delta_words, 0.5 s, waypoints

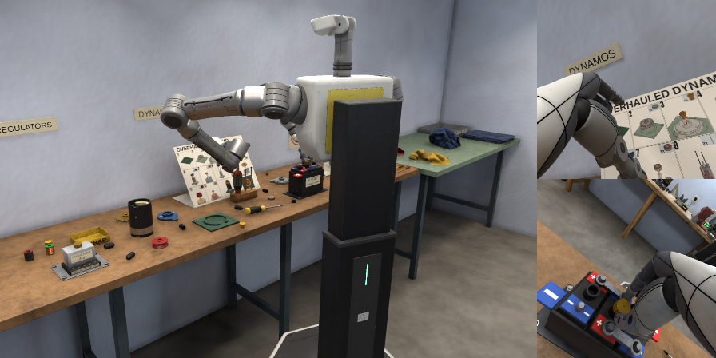R 198 574 2103, 0 100 0, 74 0 -67, 9, tips 16 33 134, 17 68 135, 7 47 71, -11 45 62. L -266 498 1955, -38 69 62, 67 67 -34, 73, tips 9 10 133, 17 -110 135, 7 -47 80, -11 -44 71. Base. Camera 1538, 0 30 95, 100 -1 0

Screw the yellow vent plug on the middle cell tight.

R right 2 away 3 cw 69 close 9t501519494i503482494m500501497r500501498 L right 0 close 1t500499500i500498500m500500500r500500499 B500500500
